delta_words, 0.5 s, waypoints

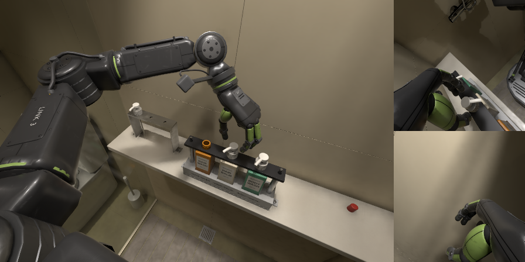R 324 -156 223, 7 96 26, 25 -26 93, 52, tips 15 13 124, 24 81 126, 6 80 125, -10 40 66, -21 39 59. L 98 331 310, 0 100 0, -77 0 64, 41, tips 15 -19 124, 24 -75 126, 7 -75 126, -10 -40 63, -22 -41 56. Base. Head 25 44. Camera 535, 0 69 72, 100 0 0

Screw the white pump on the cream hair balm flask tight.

R left 1 tipaway 0 open 1t500500500m500500500l499500500 L left 2 up 10 near 1 ccw 49 close 1t500500500i499501500m500501500r500500503l501501504 B500500500 E499500
